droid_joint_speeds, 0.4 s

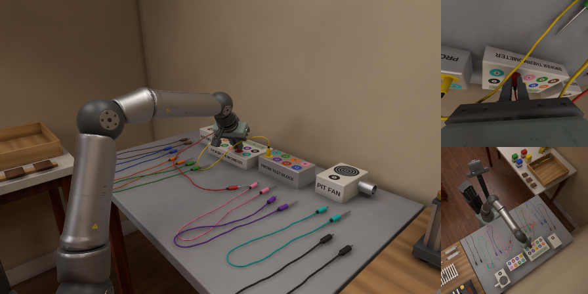R joints -30 21 -43 86 32 47 -31, 674 6 69, 58 9 -81, -16 99 0, 11. Torso joints 267. Base. Camera -184 -533 469, 76 54 -37, 57 -82 -3

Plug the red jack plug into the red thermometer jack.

[0.00, -0.01, 0.00, 0.01, 0.01, -0.01, -0.01, 0.77, 0.000, 0.000, 0.000, 0.000]
